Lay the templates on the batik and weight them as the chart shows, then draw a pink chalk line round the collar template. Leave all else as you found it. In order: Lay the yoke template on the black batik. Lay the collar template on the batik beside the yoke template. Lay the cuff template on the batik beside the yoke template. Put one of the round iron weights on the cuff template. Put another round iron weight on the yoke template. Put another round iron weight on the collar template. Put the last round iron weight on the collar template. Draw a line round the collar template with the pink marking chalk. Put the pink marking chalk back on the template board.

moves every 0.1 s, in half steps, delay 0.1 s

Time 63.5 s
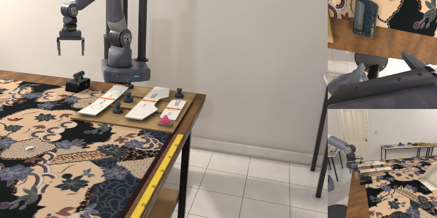C520 R380620762500600500402500479110e424516819

hold
B500501499
B500504496
B499509493
B499513489
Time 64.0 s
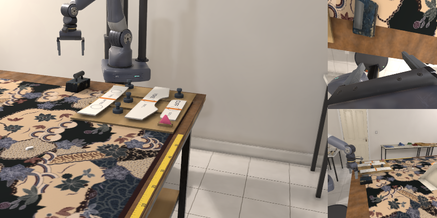C520 R380620763500600500402501480110e425516820

B499517485
B499521481
B499526478
B499530475
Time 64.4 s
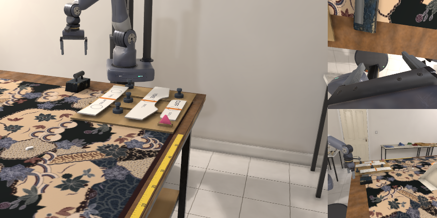C520 R384620768500600500401501485110e432516823

B499534471
B499537468
B499541465
B498545461
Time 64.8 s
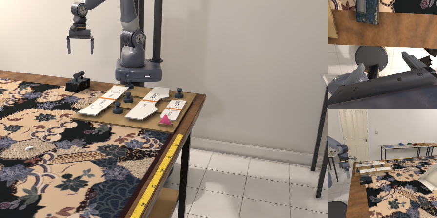C520 R392620777501600500400501495110e445516826

B498548459
B499551456
B499554453
B499558450
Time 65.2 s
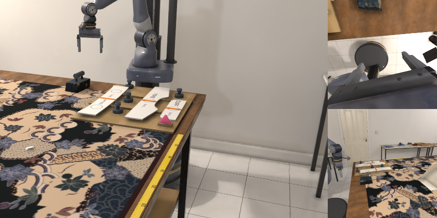C520 R404620788501600500400501508110e463516830

B499561448
B499562447
B499565444
B500568441
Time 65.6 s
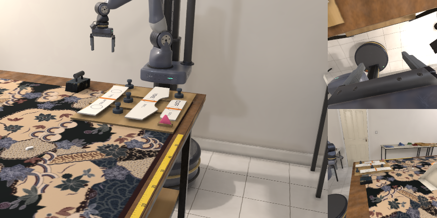C520 R421620799501600500403501524110e486516831

B500570440
B499570440
B499572438
B500574436
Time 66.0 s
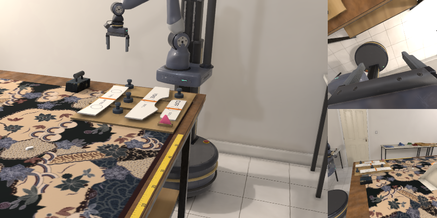C520 R445620808501600500410500544110e512516827

B500574437
B500576435
B499575435
B500575435
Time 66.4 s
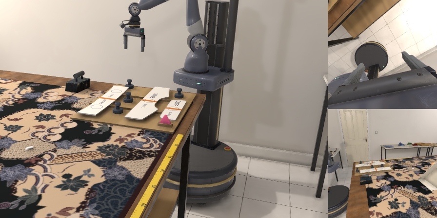C520 R469620813500600500420500560110e538516818

B500575435
B500576434
B499576434
B499575436
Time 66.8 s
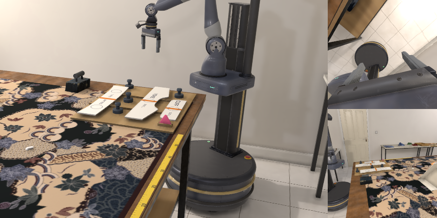C520 R490620813500600500432500573110e561516804

B500574437
B500572438
B500570439
B499568441
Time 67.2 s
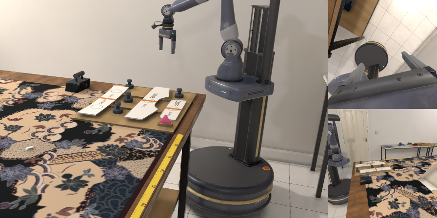C520 R513620809500600500447500585110e581516787

B499567442
B499566443
B499562447
B499560448
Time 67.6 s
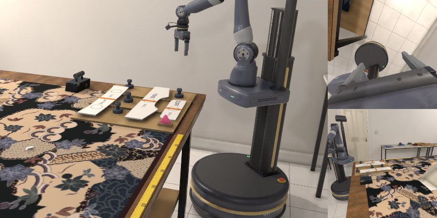C520 R534620800500600500464500593110e596516768

R500500500 B499558450
B499555453
B499551456
B499548459
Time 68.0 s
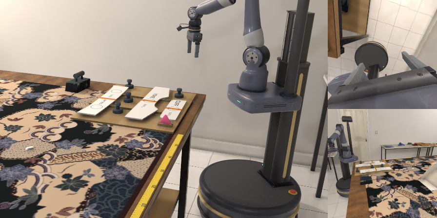C520 R547620793500600500476500597110e606516751

B499544462
B498541465
B498537468
B499533471
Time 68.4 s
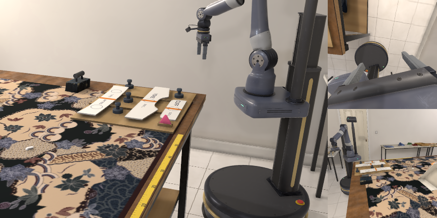C520 R558620785500600500486500599110e612516737

B499529475
B499525479
B499521482
B499517485
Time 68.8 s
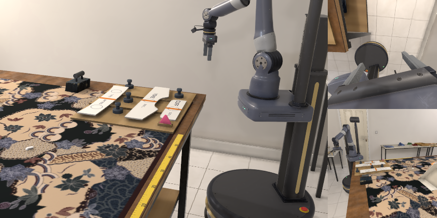C520 R564620779500600500494500600110e614516728

B499512489
B500508493
hold
hold
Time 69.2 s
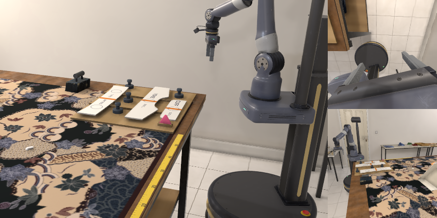C520 R566620777500600500495500600110e615516725

hold
hold
hold
B500501500
B502504500
